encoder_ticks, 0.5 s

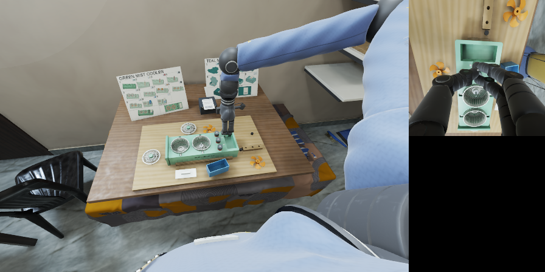R joints 107 50 -120 120 -73 2 -12, 628 -303 974, -4 -3 -100, -98 18 3, 0, tips 0 -7 175, 15 11 177, -15 4 176. Torso joints 778. Base. Head -18 50. Camera 130 -31 1589, 61 -19 -77, -30 -95 0
3264,2614,688,3419,1219,2073,1917,0,0,-7,175,15,11,177,-15,4,176,778,0,0,2048,1848,2613

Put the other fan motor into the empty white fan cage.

3238,2462,724,3377,1231,2114,2030,0,0,2,171,15,1,173,-15,-1,174,776,0,0,2048,1847,2613
